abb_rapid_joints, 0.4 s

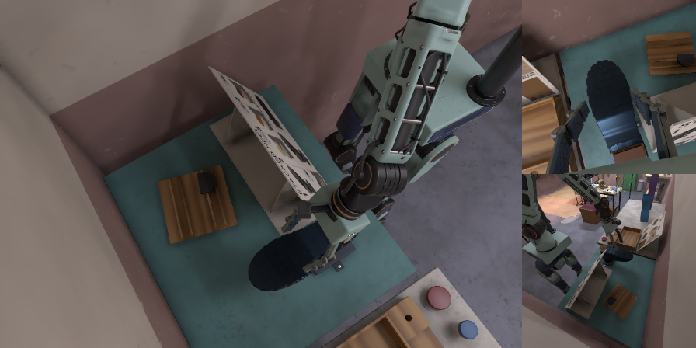R joints -26 21 12 115 -44 31 -107, 500 249 250, 45 -2 -89, -1 -100 2, 83. Torso joints 448. Base. Camera 651 408 1130, -16 -36 -92, -88 47 -3
MoveAbsJ [-26.0,21.3,12.4,114.7,-44.5,30.9,-106.8], vmax, fine, tool0;
g_MoveTo 82.5;
Set_torso [447.7];
Set_base [0.0,0.0,0.0];

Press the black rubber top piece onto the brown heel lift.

MoveAbsJ [-12.1,24.6,13.7,112.2,-37.7,28.5,-121.0], vmax, fine, tool0;
g_MoveTo 85.5;
Set_base [0.0,-0.1,0.0];
